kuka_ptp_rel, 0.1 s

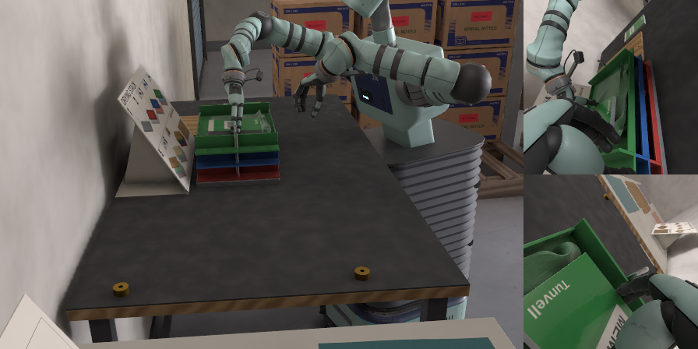R joints 124 44 -97 82 129 -49 -3, 606 24 951, 13 -4 -99, 33 95 0, 81, tips 13 -14 101, 18 94 101, 3 94 102. L joints 91 95 -51 119 142 -68 -11, 470 203 1021, 17 -6 -98, -25 96 -10, 28, tips 13 -19 104, 18 -59 105, 3 -59 105. Torso joints 137. Base. Camera 1120 1454 1444, -35 -85 -39, -92 39 -3

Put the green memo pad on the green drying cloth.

R: PTP_REL {A1 -0.17, A2 0.06, A3 -0.06, A4 0.17, A5 -0.25, A6 0.24, A7 0.00}
R: GRIP(80.0)
